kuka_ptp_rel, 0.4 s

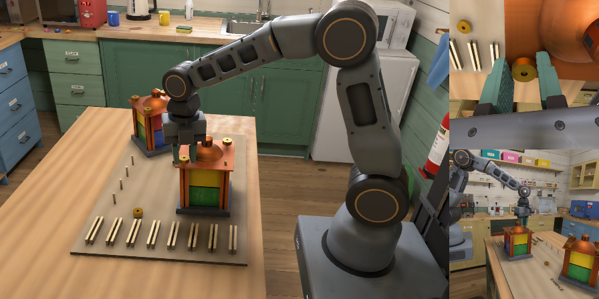R joints 19 16 105 0 59 55, 465 -143 178, 0 0 -100, -97 -26 0, 28. Torso joints 512. Base. Camera 363 598 649, 1 -86 -52, -100 -4 5

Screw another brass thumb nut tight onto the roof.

PTP_REL {A1 0.04, A2 -0.04, A3 0.07, A4 0.12, A5 -0.10, A6 -50.73}
